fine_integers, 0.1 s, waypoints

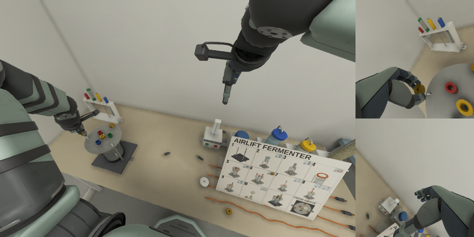R 457 -22 512, 0 0 -100, 100 0 0, 81, tips 13 -10 103, 18 89 104, 3 90 105, -11 90 102. L 355 557 228, 0 0 -100, -26 -96 0, 18, tips 13 -23 104, 20 -54 105, 5 -53 105, -8 -37 47. Base. Camera 130 24 718, 66 19 -73, 28 -96 0
45697,-2236,51229,-22206,-22217,42,8060,1252,-1035,10329,1775,8898,10427,330,8962,10528,-1055,8989,10218,35529,55736,22841,31089,-4179,9,1774,1286,-2325,10432,1989,-5424,10532,461,-5292,10464,-834,-3674,4665,0,0,0

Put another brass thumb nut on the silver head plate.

45723,-2275,51217,-22206,-22216,20,8060,1251,-1032,10330,1776,8897,10428,329,8961,10529,-1056,8988,10219,35481,55729,22957,31092,-4178,11,268,1402,-3703,10042,1930,-4636,10247,529,-4809,10301,-832,-3678,4657,77,61,3
